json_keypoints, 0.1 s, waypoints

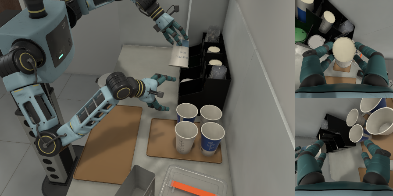R 566 -152 259, 64 55 -53, -13 -61 -78, 95, tips 19 -56 131, 19 56 131, -19 56 132, -19 -56 131. L 603 109 334, 71 -27 -65, 24 -77 59, 45, tips 19 31 131, 19 -31 131, -19 -32 131, -19 33 131. Base. Camera 590 -845 855, -10 74 -67, 99 13 0
{"right": {"points": [488.8, -218.3, 322.9, 573.3, -117.2, 303.9, 558.2, -187.1, 213.7], "thumb": [18.7, -55.8, 131.0], "index": [18.6, 55.5, 131.4], "middle": [-18.6, 56.0, 131.6], "ring": [-18.6, -56.2, 130.9]}, "left": {"points": [518.1, 142.4, 411.9, 611.3, 84.5, 353.4, 595.4, 134.5, 314.8], "thumb": [18.8, 30.7, 130.8], "index": [18.6, -30.7, 130.8], "middle": [-18.6, -32.0, 130.8], "ring": [-18.6, 32.7, 131.0]}, "base": [0.0, 0.0, 0.000]}

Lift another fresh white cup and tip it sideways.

{"right": {"points": [507.5, -270.5, 271.0, 564.4, -154.7, 238.6, 600.4, -246.0, 179.0], "thumb": [18.7, -55.3, 131.8], "index": [18.6, 55.7, 131.4], "middle": [-18.6, 56.3, 131.5], "ring": [-18.6, -56.0, 131.6]}, "left": {"points": [541.9, 153.4, 436.0, 631.2, 118.8, 359.4, 626.8, 167.8, 348.8], "thumb": [18.8, 29.1, 130.1], "index": [18.6, -28.4, 130.8], "middle": [-18.6, -28.1, 130.2], "ring": [-18.6, 29.1, 130.6]}}
